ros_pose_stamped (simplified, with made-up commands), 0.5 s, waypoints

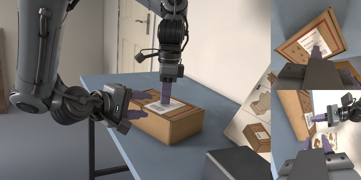R 176 -139 127, 98 0 -21, 21 0 98, 40. L 314 -92 95, 0 0 -100, -71 -71 0, 0. Base. Camera -249 -578 382, 63 70 -33, 75 -65 5
right_pose: {position: {x: 0.1762, y: -0.1386, z: 0.1271}, orientation: {x: 0.553, y: 0.550, z: 0.443, w: 0.443}}
right_gripper: {position: 0.0397}
left_pose: {position: {x: 0.3138, y: -0.0920, z: 0.0945}, orientation: {x: -0.923, y: 0.384, z: -0.001, w: 0.001}}
left_gripper: {position: 0.0000}
base: {forward: 0.0000, left: 0.0000, turn_left: 0.000}

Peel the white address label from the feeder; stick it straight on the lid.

right_pose: {position: {x: 0.1737, y: -0.1511, z: 0.1323}, orientation: {x: 0.552, y: 0.548, z: 0.444, w: 0.445}}
right_gripper: {position: 0.0501}
left_pose: {position: {x: 0.3013, y: -0.0918, z: 0.0982}, orientation: {x: -0.923, y: 0.384, z: 0.000, w: 0.000}}
base: {forward: -0.0001, left: 0.0000, turn_left: 0.000}
